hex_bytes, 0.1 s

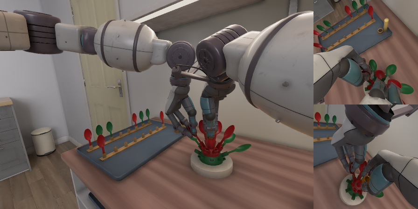R 157 195 451, 0 100 0, 32 0 95, 17, tips 20 38 153, 33 74 153, 9 76 154. L 106 215 491, 42 87 -26, 64 -48 -59, 0, tips 24 -54 151, 38 -64 155, 12 -66 155. Base. Camera 323, -2 23 97, 100 7 0

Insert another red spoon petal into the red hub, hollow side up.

800800800800800800FBA80080080080080080080080080080C7FE800800800800FFF800800800800800800800800800800800800
